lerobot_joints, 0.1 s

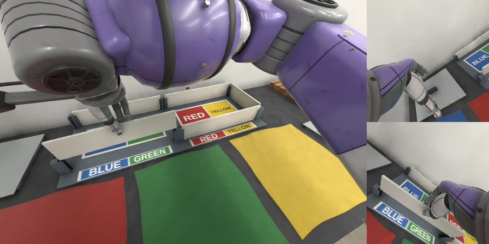R joints 142 19 -87 117 68 -97 92, 487 33 112, 3 -5 -100, 100 5 3, 1, tips 15 39 125, 23 54 125, 4 55 125, -12 53 122. L joints 125 78 -45 112 86 -99 30, 470 360 228, 0 0 -100, -100 0 0, 96, tips 15 12 123, 21 -106 124, 4 -106 125, -12 -107 122. Torso joints 246. Base. Head -20 41. Camera 212 -29 335, 71 -26 -66, -34 -94 0
{"right_j1.pos": 141.9, "right_j2.pos": 18.9, "right_j3.pos": -86.7, "right_j4.pos": 117.0, "right_j5.pos": 67.6, "right_j6.pos": -96.5, "right_j7.pos": 92.4, "right_grip.pos": 1, "right_thumb_x.pos": 15.3, "right_thumb_y.pos": 38.5, "right_thumb_z.pos": 124.9, "right_index_x.pos": 23.1, "right_index_y.pos": 53.9, "right_index_z.pos": 125.3, "right_middle_x.pos": 4.4, "right_middle_y.pos": 54.5, "right_middle_z.pos": 125.1, "right_ring_x.pos": -11.9, "right_ring_y.pos": 53.4, "right_ring_z.pos": 121.9, "left_j1.pos": 125.3, "left_j2.pos": 78.1, "left_j3.pos": -44.8, "left_j4.pos": 111.7, "left_j5.pos": 85.6, "left_j6.pos": -99.1, "left_j7.pos": 30.2, "left_grip.pos": 100, "left_thumb_x.pos": 15.1, "left_thumb_y.pos": 12.1, "left_thumb_z.pos": 123.1, "left_index_x.pos": 21.1, "left_index_y.pos": -105.7, "left_index_z.pos": 124.2, "left_middle_x.pos": 4.0, "left_middle_y.pos": -106.2, "left_middle_z.pos": 125.3, "left_ring_x.pos": -12.5, "left_ring_y.pos": -106.9, "left_ring_z.pos": 121.5, "t1.pos": 245.8, "forward.pos": 0.0, "left.pos": 0.0, "turn_left.pos": 0.0, "pan.pos": -20.0, "tilt.pos": 41.3}

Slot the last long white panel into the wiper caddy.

{"right_j1.pos": 141.5, "right_j2.pos": 18.5, "right_j3.pos": -86.9, "right_j4.pos": 116.5, "right_j5.pos": 67.6, "right_j6.pos": -96.5, "right_j7.pos": 92.1, "right_grip.pos": 0, "right_thumb_x.pos": 14.8, "right_thumb_y.pos": 61.3, "right_thumb_z.pos": 115.7, "right_index_x.pos": 20.3, "right_index_y.pos": 39.7, "right_index_z.pos": 118.8, "right_middle_x.pos": 4.6, "right_middle_y.pos": 50.7, "right_middle_z.pos": 123.2, "right_ring_x.pos": -11.5, "right_ring_y.pos": 49.1, "right_ring_z.pos": 119.6, "left_j1.pos": 125.3, "left_j2.pos": 78.1, "left_j3.pos": -44.8, "left_j4.pos": 111.7, "left_j5.pos": 85.6, "left_j6.pos": -99.1, "left_j7.pos": 30.2, "left_grip.pos": 100, "left_thumb_x.pos": 15.1, "left_thumb_y.pos": 12.1, "left_thumb_z.pos": 123.1, "left_index_x.pos": 21.1, "left_index_y.pos": -105.7, "left_index_z.pos": 124.2, "left_middle_x.pos": 4.0, "left_middle_y.pos": -106.2, "left_middle_z.pos": 125.3, "left_ring_x.pos": -12.5, "left_ring_y.pos": -106.9, "left_ring_z.pos": 121.5, "t1.pos": 245.8, "forward.pos": 0.0, "left.pos": 0.0, "turn_left.pos": 0.0, "pan.pos": -20.0, "tilt.pos": 41.3}
